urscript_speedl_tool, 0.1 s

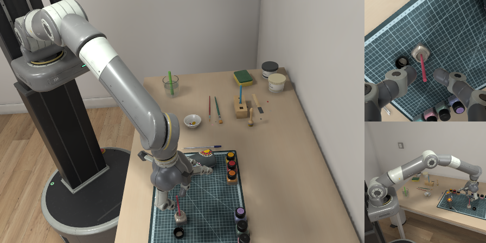R -86 771 572, 5 100 7, 61 -8 79, 24, tips 0 -25 176, 30 121 160, 0 22 179, -30 121 160. Camera 893, -6 65 76, 100 9 0

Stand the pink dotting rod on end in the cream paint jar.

speedl(in_tool([0.000, 0.000, 0.000, 0.00, 0.00, 0.00]), a=5)
rq_move(214)
set_thumb([0.000, 0.000, 0.000])
set_index([0.000, 0.000, 0.000])
set_middle([0.000, 0.000, 0.000])
set_ring([0.000, 0.000, 0.000])
